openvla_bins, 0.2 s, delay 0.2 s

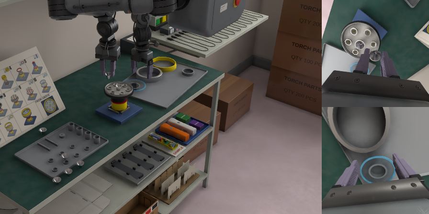R -93 -166 2279, -4 85 52, 81 33 -49, 84. L -225 -146 1995, -5 85 53, -98 -14 14, 30. Base. Camera 1125, 4 -85 -53

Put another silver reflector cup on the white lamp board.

128 128 128 128 128 128 227 131 134 136 128 126 127 72 128 128 128
